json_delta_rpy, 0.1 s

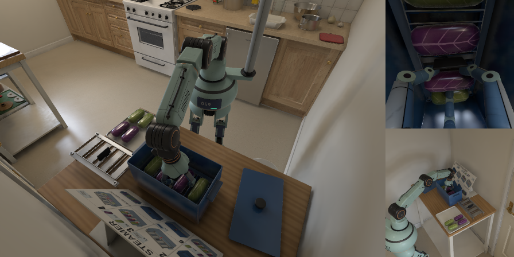R 653 -53 90, -6 16 -99, -56 81 17, 47, tips 0 -31 146, 26 14 145, -30 17 146. Base. Camera 1013 41 750, -68 -10 -72, -15 99 0

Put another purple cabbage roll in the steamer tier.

{"arm": {"position": {"x": -0.5, "y": -0.1, "z": -0.5}, "grip": 0.23, "index": {"index_x": 1.7, "index_y": -0.5, "index_z": 0.7}, "middle": {"middle_x": -2.0, "middle_y": 1.0, "middle_z": 1.0}}}
